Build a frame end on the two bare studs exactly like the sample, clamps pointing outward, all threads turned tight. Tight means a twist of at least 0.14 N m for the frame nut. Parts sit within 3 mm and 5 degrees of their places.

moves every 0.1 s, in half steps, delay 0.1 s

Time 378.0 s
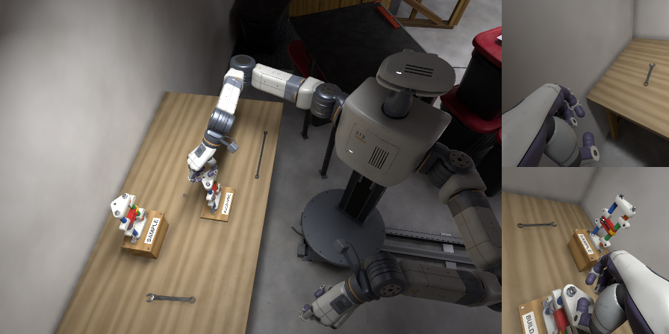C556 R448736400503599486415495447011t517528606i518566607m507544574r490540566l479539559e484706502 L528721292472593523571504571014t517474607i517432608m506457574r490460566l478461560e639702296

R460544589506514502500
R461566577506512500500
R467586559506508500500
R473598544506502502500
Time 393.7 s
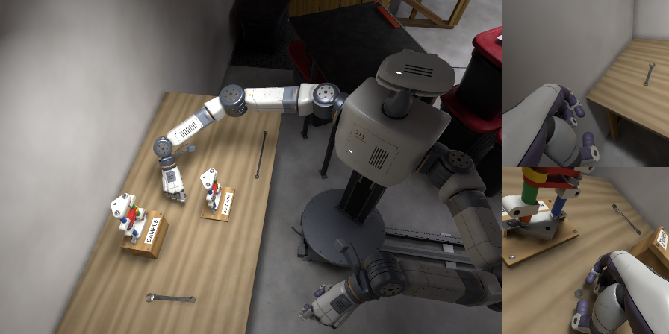C556 R418789410506600499522498403015t517526607i518568608m507544574r490540566l479539559e474720472 L528721292472593523571504571014t517474607i517432608m506457574r490460566l478461560e639703296

R502516500
hold
hold
hold
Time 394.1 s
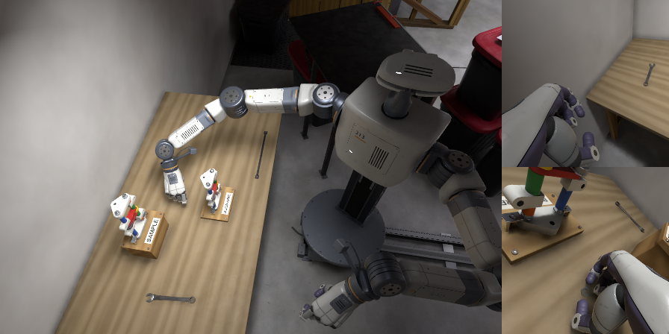C556 R419792410506600499522498403014t517526607i518568608m507544574r490540566l479539559e474722472 L528721292472593523571504571014t517474607i517432608m506457574r490460566l478461560e639703296

Rt500505500i500495500
hold
Ri500495500
Rt501502500i501495500
Ri501495500
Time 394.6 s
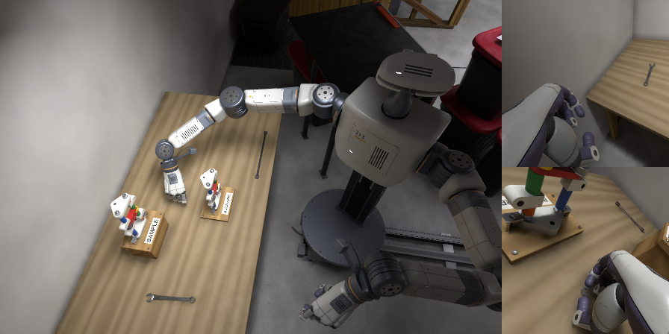C556 R419792410506600499522498403007t517531607i518562608m507544574r490540566l479539559e474722472 L528721292472593523571504571014t517474607i517432608m506457574r490460566l478461560e639703296

Rt501502500i501495500
Rt500503500i501495500
Rt499504500i500495500
Rt500500499i500498499
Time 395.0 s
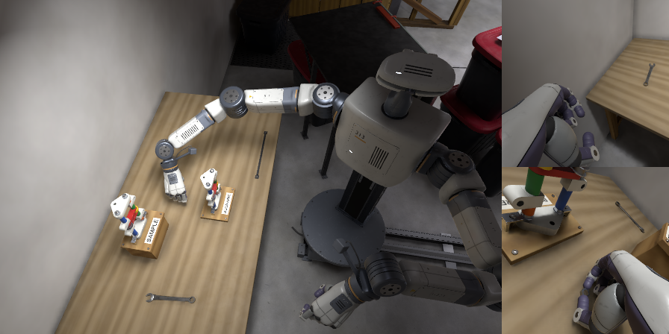C556 R419792410506600499522498403003t518533607i519557609m507544574r490540566l479539559e474722472 L528721292472593523571504571014t517474607i517432608m506457574r490460566l478461560e639703296

Rt500501498i500498498m500500498r500500498l500500498
R500496500m500500497r500500497
R500486500t501504498i501496498m500500497l500500497
R500468496500504500500m500500497r500500497
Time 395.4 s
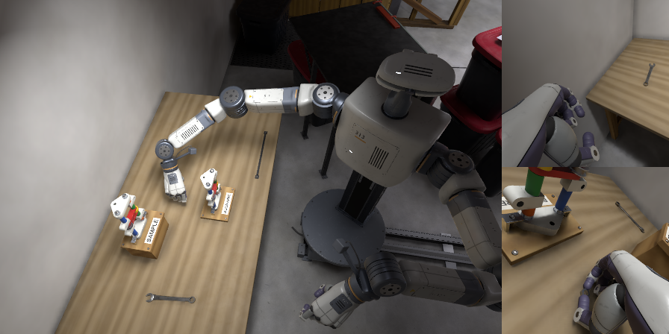C556 R419791409506600499522498403003t518533606i518557608m507544572r491540564l479539558e474722472 L528721292472593523571504571014t517474607i517432608m506457574r490460566l478461560e639703296

R500450492500508500500t500503499m500500497r500500497l500500498
R506430482500518500500m500500497l500501498
R513412470500526500500e505454540
R519402460500534500500r499501499
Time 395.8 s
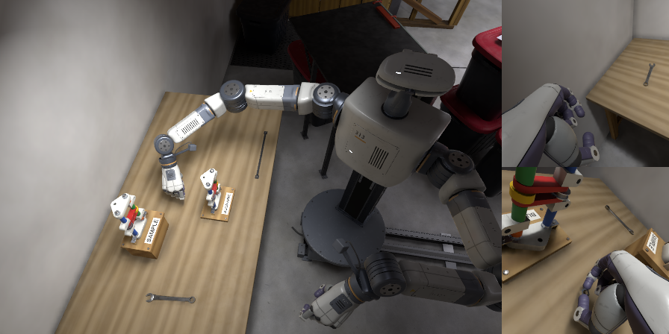C556 R419780407505600499514498401002t518533606i519557608m507544568r491540561l479540555e474718476 L528721292472593523571504571014t517474607i517432608m506457574r490460566l478461560e639703296

R523404456500538500500
R523408448500538500500
R521412442500536500500
R521416430500536500500
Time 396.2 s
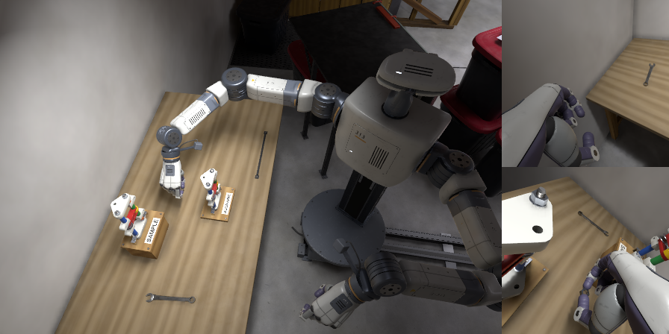C556 R424759396505600498486498401002t518533607i519557609m507544567r490541560l478540555e476708483 L528721293472593523571504571014t517474607i517432608m506457574r490460566l478461560e639703296

R519424422498534498500e494466472
R523430426498534498500e493464470
R529438445500536500500e498464482
R542446479500538500500
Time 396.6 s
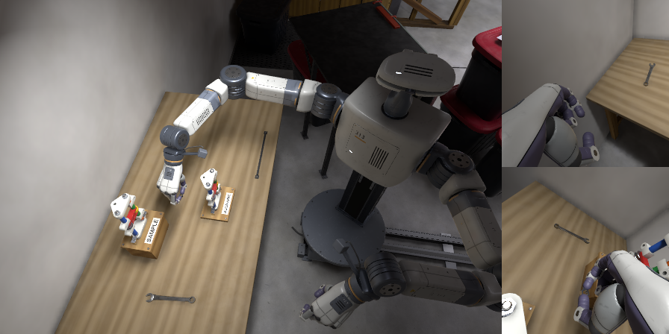C556 R428746383504600496466498406002t518533607i519557609m507544567r490541560l478540555e475703479 L528721292472593523571504571014t517474607i517432608m506457574r490460566l478461560e639703296

R556454519500538500500
R563462555500538500500
R567468575500538500500
R565476579500534498500
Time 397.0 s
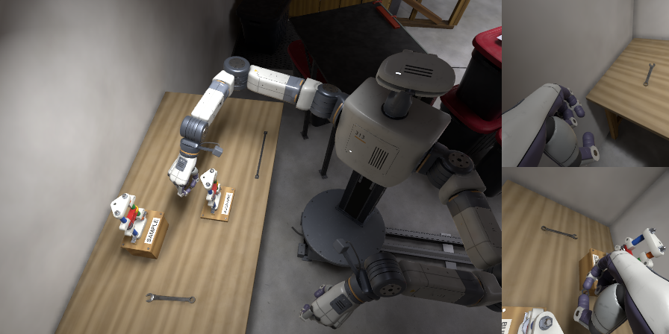C556 R439737388502600496442498418002t518533607i519557609m507544567r490541560l478540555e477699486 L528721292472593523571504571014t517474607i517432608m506457574r490460566l478461560e639703296

R563484579500530498500
R553496571500526498500
R543506559500520498500
R529514540502514498500
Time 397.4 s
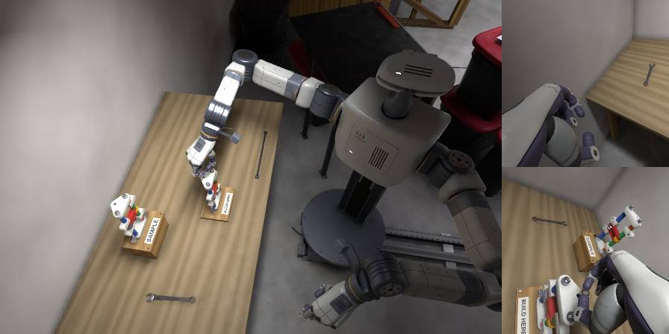C556 R452734404501600494426497433002t518533607i519557609m507544567r490541560l478540555e486704504 L528721293472593523571504571014t517474607i517432608m506457574r490460566l478461560e639703296

R514518522
R504514506
hold
R500502500
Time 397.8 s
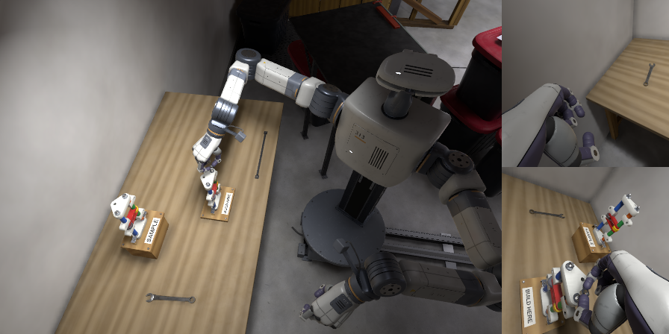C556 R454737407502600495424498435002t518533607i519557609m507544567r490541560l478540555e487705506 L528721292472593523571504571014t517474607i517432608m506457574r490460566l478461560e639703296

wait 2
R500500500500502500500
R498504500500506500500
R498508502500508500500
R498510502
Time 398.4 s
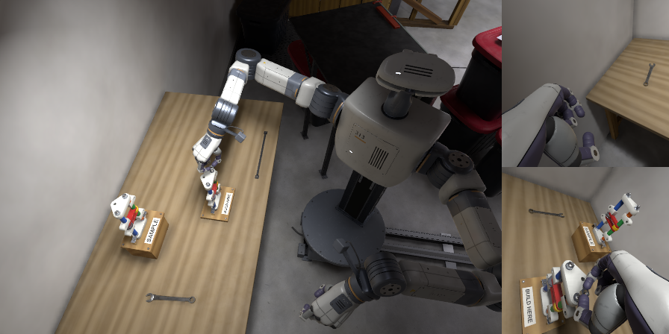C556 R454737407502600495423498436002t518533607i519557609m507544567r490541560l478540555e487705506 L528721292472593523571504571014t517474607i517432608m506457574r490460566l478461560e639703296

R498510502500504500500
R498510500
R500510500
R500510500
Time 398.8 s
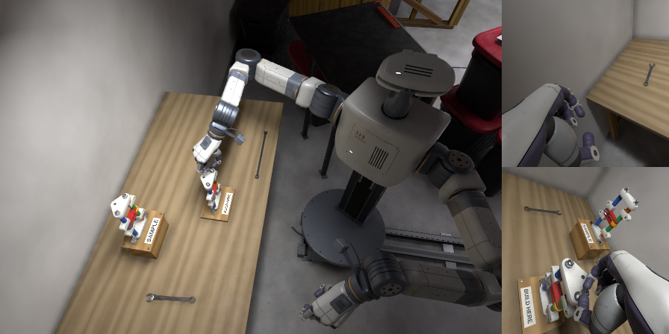C556 R453740407501600495421498439002t518533607i519557609m507544567r490541560l478540555e487705506 L528721293472593523571504571014t517474607i517432608m506457574r490460566l478461560e639703296

R500510500
R500510500
R500508500
R500500500
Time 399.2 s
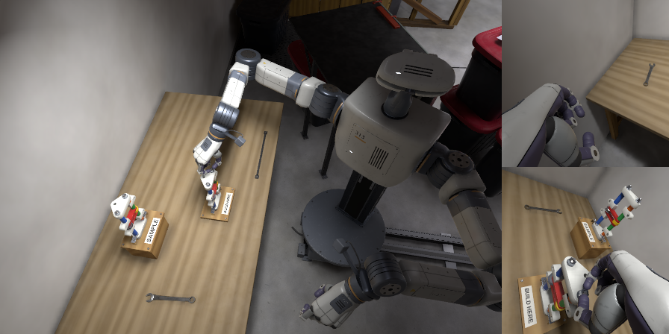C556 R453741407501600495421498439002t518533606i519557608m507544567r490541560l478540555e487706506 L528721293472593523571504571014t517474607i517432608m506457574r490460566l478461560e639703296

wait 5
Ri500498499m500500501r500500501l500500501
Rt500499500i500503500m500500502r500500502
Rt500498500i501505500m500500503r500500503l500500502
Rt498498500i503504500m500500503l500500502
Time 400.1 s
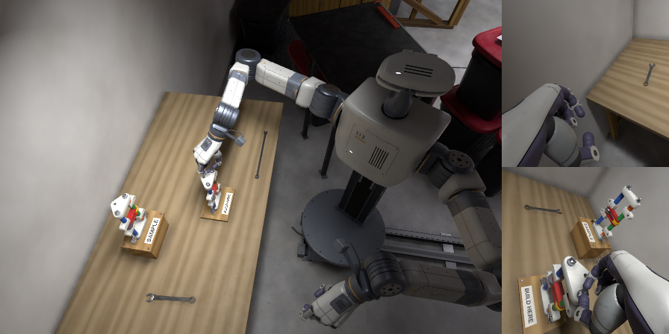C556 R453741407502600495421498439002t518533606i519558609m507544568r490540561l478540555e487706506 L528721293472593523571504571014t517474607i517432608m506457574r490460566l478461560e639703296

Rt494499500i506501500m500500503r500500502l501500502
Rt490501500i508497500r500500502l501500502
Rt491502500i507496500m500500502
Rt496503500i503496500r500500502
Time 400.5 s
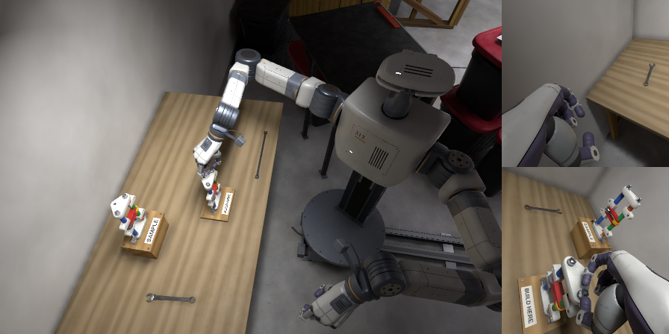C556 R453741407502600495421498439005t512532606i525561609m507544572r490540564l479540558e487706506 L528721292472593523571504571014t517474607i517432608m506457574r490460566l478461560e639703296

Rt501505499i499495499l500500501
Rt504506499i496494499m500501501
Rt505505500r500500501
Rl500500501
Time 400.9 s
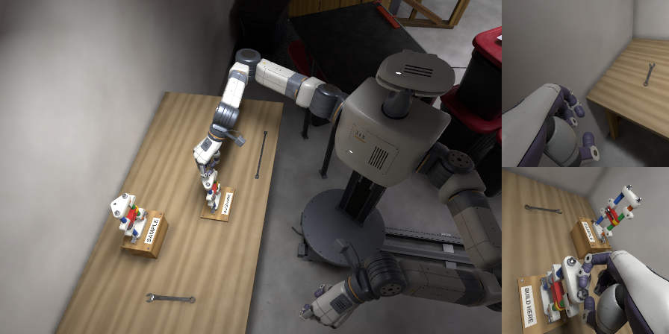C556 R453741407502600495421498439000t508535606i527555608m507544573r490540566l479540559e487706506 L528721293472593523571504571014t517474607i517432608m506457574r490460566l478461560e639703296

Ri497497498m500500501
Rt505503498
Rt506503498i496497498
Rt507503497i496497497
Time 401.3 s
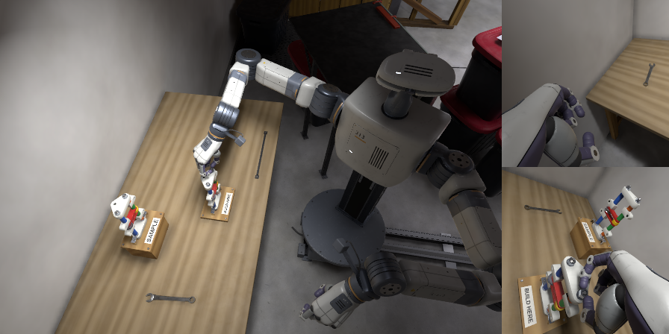C556 R453741407501600495421498439000t511535608i525556609m507544574r490540566l478540560e487706506 L528721293472593523571504571014t517474607i517432608m506457574r490460566l478461560e639703296

Rt507503498i496497498
Ri497497498r500500501
Rt505504498
Rt502500499i498500499
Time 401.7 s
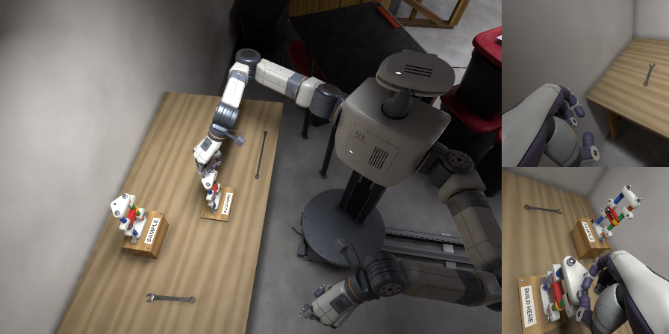C556 R453741407502600495421498439002t516534607i520557609m507544575r490540567l478540560e487706506 L528721293472593523571504571014t517474607i517432608m506457574r490460566l478461560e639703296

Rt502499499i499503499
Rt502498499i499505499
Rt500498500i501504500
Rt495499500i505502500
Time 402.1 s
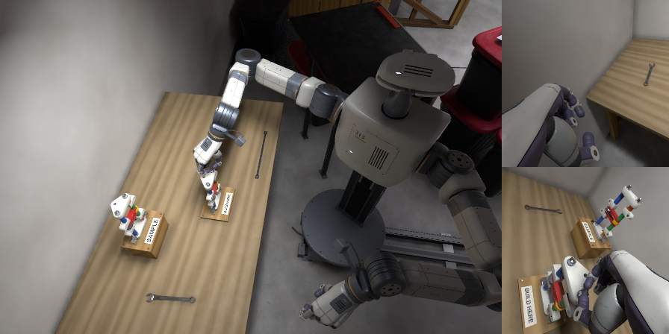C556 R453741407502600495421498439005t519532606i518560608m507544575r490540567l478540560e487706506 L528721292472593523571504571014t517474607i517432608m506457574r490460566l478461560e639703296

Rt491500500i509498500
Rt489502500i509496500
Rt493503500i505496500
Rt498504500i500495499
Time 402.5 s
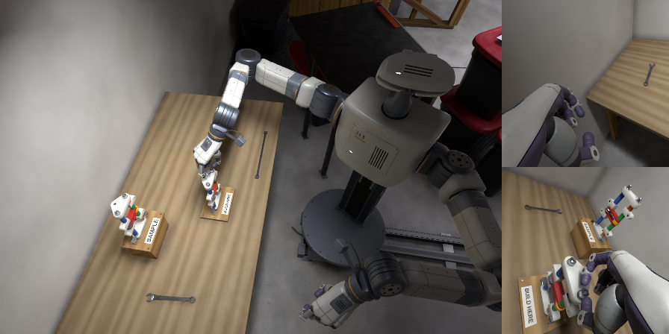C556 R453741407502600495421498439004t509533606i528559609m507544575r490540567l478540560e487706506 L528721292472593523571504571014t517474607i517432608m506457574r490460566l478461560e639703296

Rt503506500i497494499
Rt504506499i496494499
Rt505504499
hold
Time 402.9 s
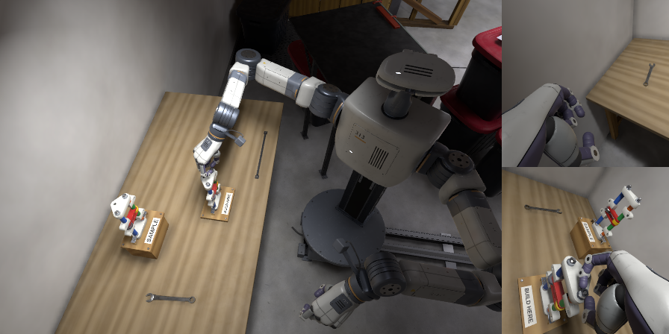C556 R453741407501600495421498439000t508536607i526555609m507544575r490540567l478540560e487706506 L528721293472593523571504571014t517474607i517432608m506457574r490460566l478461560e639703296

Rt506503498i497497498
Rt506503498i497498498
Rt507503498i496498498
Ri496497498
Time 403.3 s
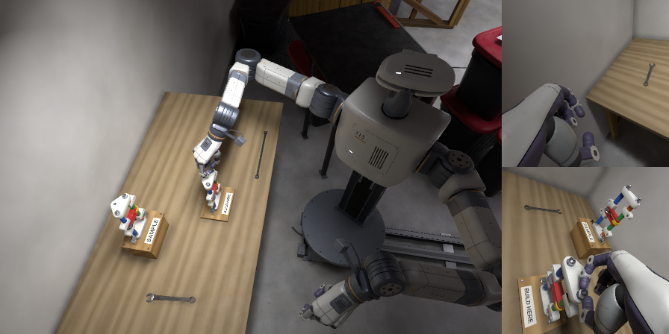C556 R453741407501600495421498439001t511534607i524556609m507544575r490540567l478540560e487706506 L528721293472593523571504571014t517474607i517432608m506457574r490460566l478461560e639703296

Rt506504498i496497498
Rt505504498
hold
Rt502499499i499501499
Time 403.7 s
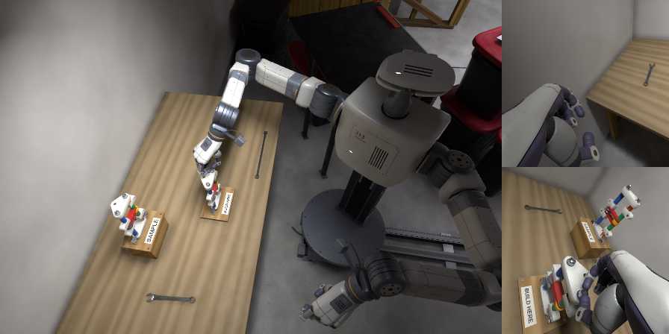C556 R453741407502600495421498439002t517534607i519557609m507544575r490540567l478540560e487706506 L528721293472593523571504571014t517474607i517432608m506457574r490460566l478461560e639703296

Rt502498499i499504499
Ri500505500
Rt497498500i503503500
Rt492500500i507500500
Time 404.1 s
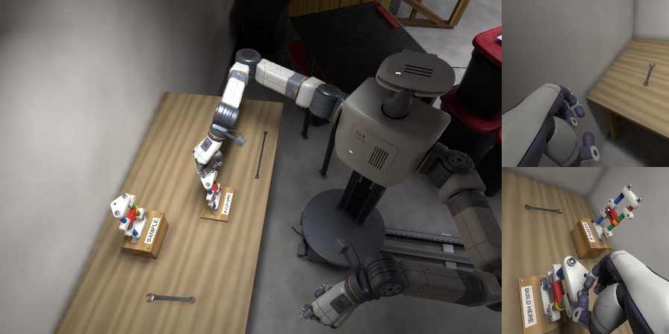C556 R453741407502600495421498439005t519532606i518560608m507544575r490540567l478540560e487706506 L528721292472593523571504571014t517474607i517432608m506457574r490460566l478461560e639703296

Rt489501501i509497500
Rt491503500i507496500
Rt496503500i503495500
Rt502505499i499494499
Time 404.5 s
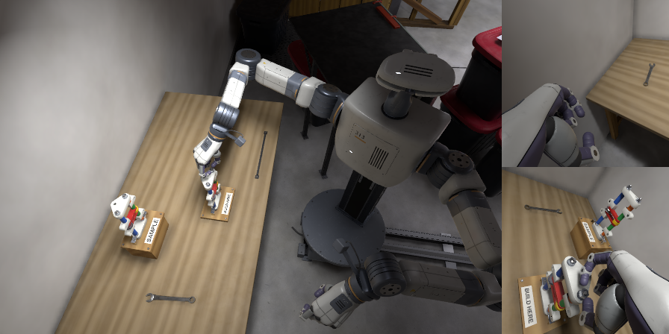C556 R453741407502600495421498439003t508533606i528558609m507544575r490540567l478540560e487706506 L528721292472593523571504571014t517474607i517432608m506457574r490460566l478461560e639703296

Rt504506499i496494498
Rt505505500
Ri497497499
Rt505503499
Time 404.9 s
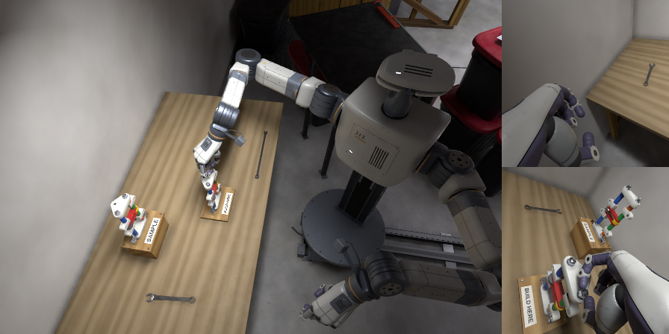C556 R453741407501600495421498439000t509536607i526555609m507544575r490540567l478540560e487706506 L528721293472593523571504571014t517474607i517432608m506457574r490460566l478461560e639703296

Rt506503498i497497498
Rt506503498i496498498
Rt506503498i495498498
Rt506504498
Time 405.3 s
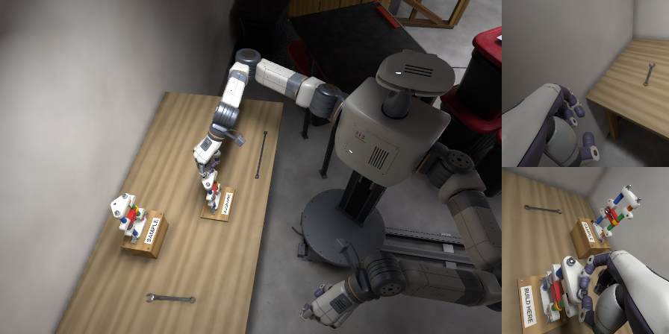C556 R453741407501600495421498439001t512534607i524556609m507544575r490540567l478540560e487706506 L528721293472593523571504571014t517474607i517432608m506457574r490460566l478461560e639703296

Rt506504498i497497498
Rt505504498
Rt503499499i499501499
Ri499503499
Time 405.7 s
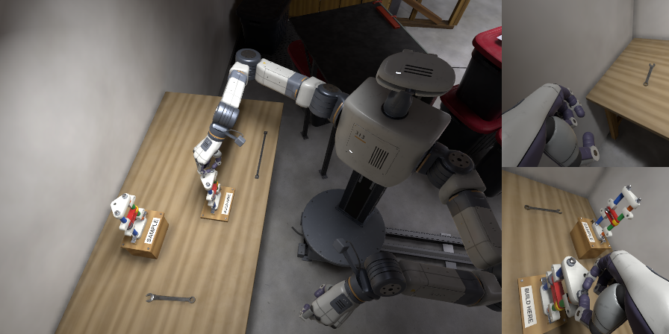C556 R453741407502600495421498439002t518534607i519557609m507544575r490540567l478540560e487706506 L528721293472593523571504571014t517474607i517432608m506457574r490460566l478461560e639703296

R500502500t501498500i499505500
Rt498498500i501504500
Rt494499500i506501500
Rt490501500i509498500
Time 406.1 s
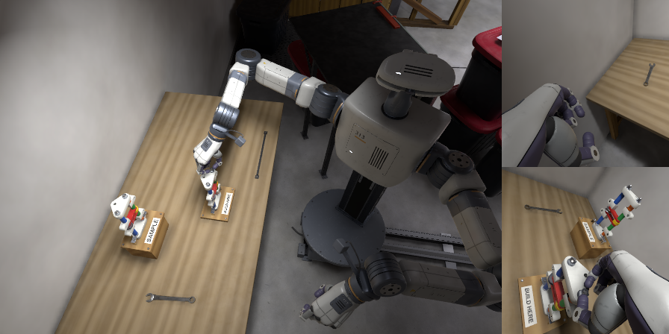C556 R453741407502600495421498439006t519532606i518561609m507544575r490540567l478540560e487706506 L528721292472593523571504571014t517474607i517432608m506457574r490460566l478461560e639703296

Rt490502500i509496500
Rt494503500i504496500
Rt500504499i500495499
Rt504506499i497494499
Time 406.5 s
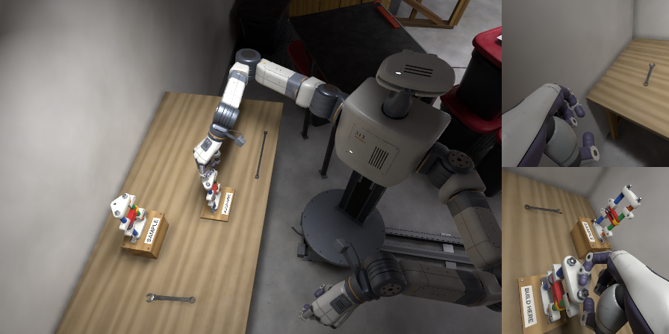C556 R453741407502600495421498439003t508533606i528558609m507544575r490540567l478540560e487706506 L528721292472593523571504571014t517474607i517432608m506457574r490460566l478461560e639703296

Rt504506499i496494499
Rt504504499
Rt504503499i497497498
Rt505503499i497497498
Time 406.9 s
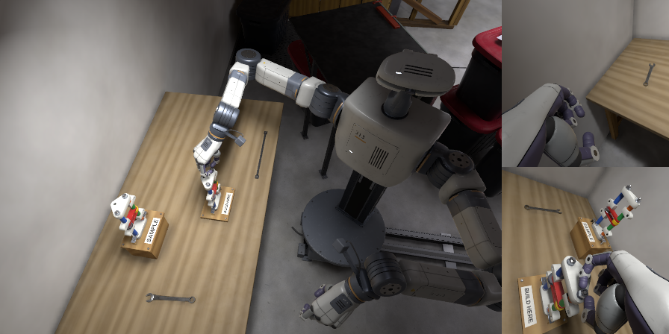C556 R453741407501600495421498439000t509536607i526555609m507544575r490540567l478540560e487706506 L528721293472593523571504571014t517474607i517432608m506457574r490460566l478461560e639703296

Rt506503498i496497497
Rt507503498i496497498
Ri496497498
Rt506504498i497497498
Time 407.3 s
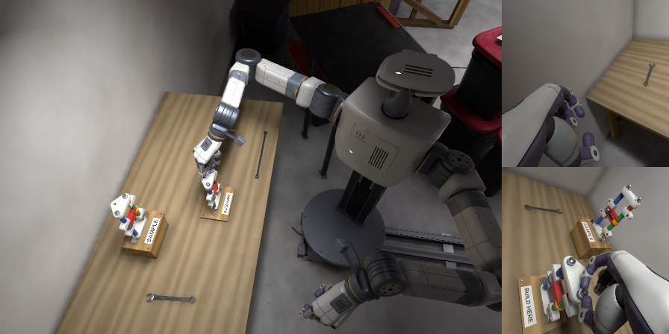C556 R453741407502600495421498439001t514534607i522557609m507544575r490540567l478540560e487706506 L528721293472593523571504571014t517474607i517432608m506457574r490460566l478461560e639703296

hold
Rt504504498i499496498
Rt502499499i499502499
Rt502497499i499505499
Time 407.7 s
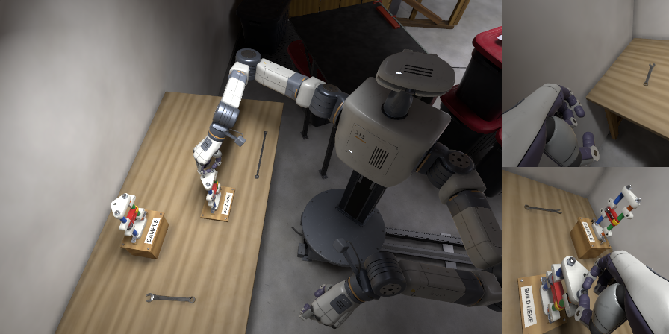C556 R453741407502600495421498439002t518534606i519557609m507544575r490540567l478540560e487706506 L528721293472593523571504571014t517474607i517432608m506457574r490460566l478461560e639703296

Rt500497500i500505500
Rt496498500i504503500
Rt492501501i508499500
Rt489502501i509496500
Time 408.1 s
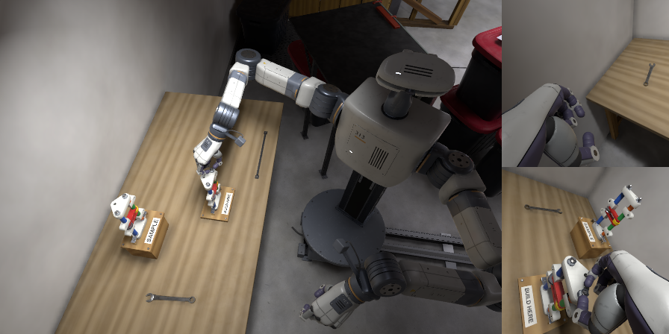C556 R453741407502600495421498439007t517531606i521562609m507544575r490540567l478540560e487706506 L528721292472593523571504571014t517474607i517432608m506457574r490460566l478461560e639703296

Rt492503500i506495500
Rt497504499i501495499
Rt502505499i498494499
Rt504506499i496494498
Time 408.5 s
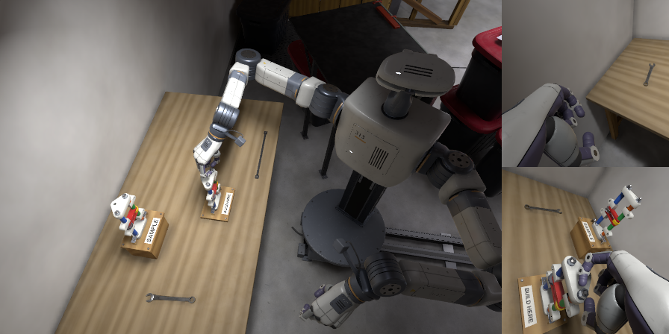C556 R453741407502600495421498439002t508534606i528557609m507544575r490540567l478540560e487706506 L528721292472593523571504571014t517474607i517432608m506457574r490460566l478461560e639703296

Rt505504500i497496499
hold
Ri497497498
Rt505503498i496497498
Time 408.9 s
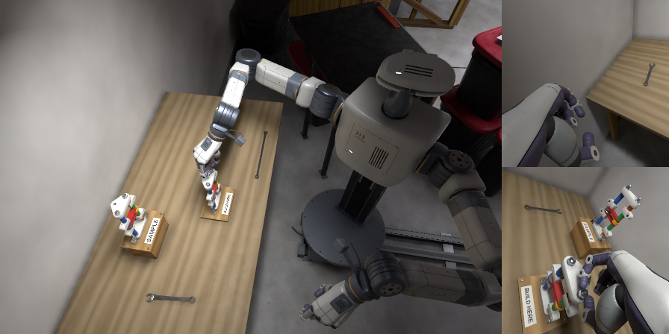C556 R453741407501600495421498439000t510536607i526555609m507544575r490540567l478540560e487706506 L528721293472593523571504571014t517474607i517432608m506457574r490460566l478461560e639703296

Rt506502498i496497498
Rt507503498i496497498
Rt506503498i496497498
Rt506504498
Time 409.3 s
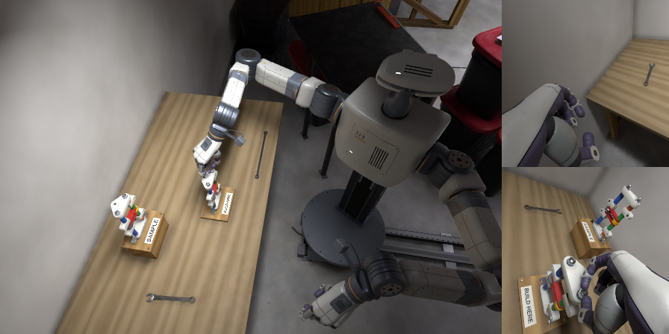C556 R453741407502600495421498439001t514534607i521557609m507544575r490540567l478540560e487706506 L528721293472593523571504571014t517474607i517432608m506457574r490460566l478461560e639703296

hold
Rt502499499i499501499
Rt502498499i499504499
Rt501497500i499505500
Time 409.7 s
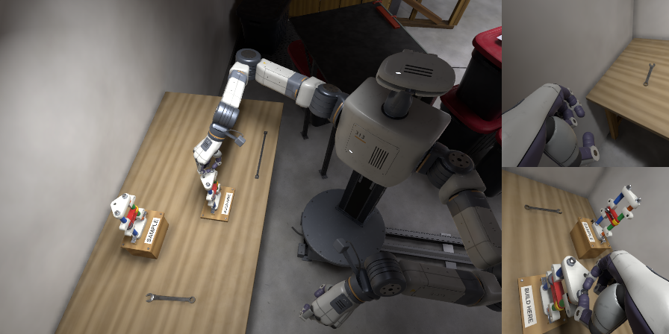C556 R453741407502600495421498439002t518534607i519557609m507544575r490540567l478540560e487706506 L528721293472593523571504571014t517474607i517432608m506457574r490460566l478461560e639703296

Rt498498500i503503500
Rt493500500i507500500
Rt490502500i510497500
Rt490502500
